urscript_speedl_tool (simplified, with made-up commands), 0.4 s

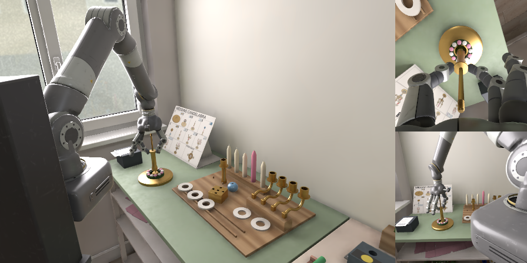R -241 490 1184, 0 100 0, -100 0 0, 26, tips 0 -26 175, 30 95 176, 0 23 178, -30 94 176. Base. Camera 1405, -2 33 95, 100 5 0

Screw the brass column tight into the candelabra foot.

speedl(in_tool([0.000, -0.001, 0.023, 0.00, 0.00, 0.00]), a=5)
rq_move(236)
set_thumb([0.000, 0.000, 0.000])
set_index([0.000, 0.000, 0.000])
set_middle([0.000, 0.000, 0.000])
set_ring([0.000, 0.000, 0.000])
set_base([0.000, 0.000, 0.000])
